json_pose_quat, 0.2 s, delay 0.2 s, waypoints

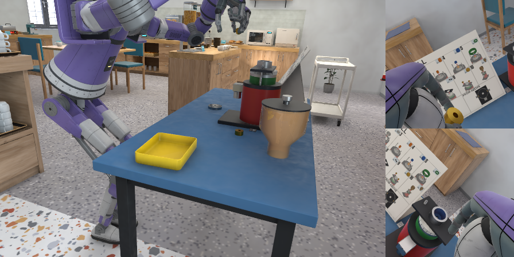R 562 -110 1063, 0 0 -100, 97 26 0, 32, tips 15 14 124, 15 79 126, 6 43 74, -10 40 66. L 543 269 1063, -3 -20 -98, -99 16 0, 10, tips 16 -30 124, 16 -64 125, 7 -45 62, -10 -43 56. Base. Camera 709 -1046 1057, -25 90 -34, 96 28 4
{"right": {"position": [0.562, -0.110, 1.063], "rotation": [0.001, -0.610, -0.793, -0.002], "gripper": 0.032, "thumb": [0.015, 0.014, 0.124], "index": [0.015, 0.079, 0.126], "middle": [0.006, 0.043, 0.074], "ring": [-0.010, 0.040, 0.066]}, "left": {"position": [0.543, 0.269, 1.063], "rotation": [0.077, 0.646, -0.756, 0.068], "gripper": 0.010, "thumb": [0.016, -0.030, 0.124], "index": [0.016, -0.064, 0.125], "middle": [0.007, -0.045, 0.062], "ring": [-0.010, -0.043, 0.056]}, "base": [0.000, 0.000, 0.000]}

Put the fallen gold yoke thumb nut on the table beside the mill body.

{"right": {"position": [0.561, -0.110, 1.063], "rotation": [0.001, -0.610, -0.792, 0.002], "gripper": 0.031, "middle": [0.006, 0.044, 0.074], "ring": [-0.010, 0.041, 0.065]}, "left": {"position": [0.543, 0.269, 1.062], "rotation": [0.078, 0.651, -0.752, 0.066], "gripper": 0.000, "thumb": [0.017, -0.045, 0.119], "index": [0.017, -0.049, 0.120]}, "base": [0.004, -0.036, -0.096]}
